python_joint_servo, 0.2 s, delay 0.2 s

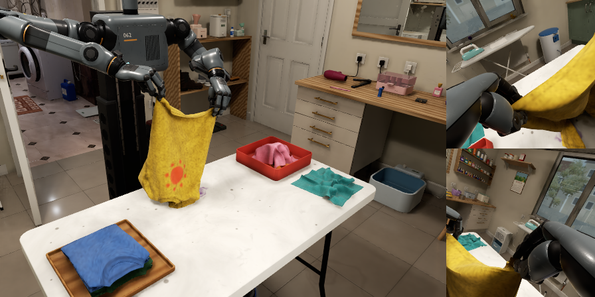R joints 21 104 -30 134 74 -10 40, 540 -200 416, 24 44 -86, 83 36 42, 0, tips 18 44 121, 24 58 124, 6 52 123, -14 43 56. L joints 25 36 -36 126 26 -78 55, 536 47 306, 2 -27 -96, -98 16 -6, 0, tips 18 -44 121, 25 -59 125, 6 -54 123, -14 -43 56. Torso joints 738. Base. Camera 1432 -777 735, -64 63 -43, 69 72 4
right.servo_j([0.372, 1.817, -0.527, 2.340, 1.284, -0.177, 0.704])
right.gripper.move(0.000)
right.move_thumb(0.018, 0.044, 0.121)
right.move_index(0.024, 0.058, 0.124)
right.move_middle(0.006, 0.052, 0.123)
right.move_ring(-0.014, 0.043, 0.056)
left.servo_j([0.439, 0.629, -0.633, 2.195, 0.455, -1.367, 0.957])
left.gripper.move(0.000)
left.move_thumb(0.018, -0.044, 0.121)
left.move_index(0.025, -0.059, 0.125)
left.move_middle(0.006, -0.054, 0.123)
left.move_ring(-0.014, -0.043, 0.056)
torso.move(0.738)
base.move(0.000, 0.000, 0.000)

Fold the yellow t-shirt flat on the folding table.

right.servo_j([0.333, 1.859, -0.504, 2.343, 1.244, -0.110, 0.774])
right.move_thumb(0.019, 0.055, 0.116)
right.move_index(0.023, 0.048, 0.120)
right.move_middle(0.006, 0.047, 0.120)
right.move_ring(-0.013, 0.043, 0.056)
left.servo_j([0.526, 0.649, -0.646, 2.270, 0.318, -1.550, 1.036])
left.move_thumb(0.019, -0.056, 0.116)
left.move_index(0.024, -0.048, 0.121)
left.move_middle(0.006, -0.049, 0.120)
left.move_ring(-0.013, -0.043, 0.056)
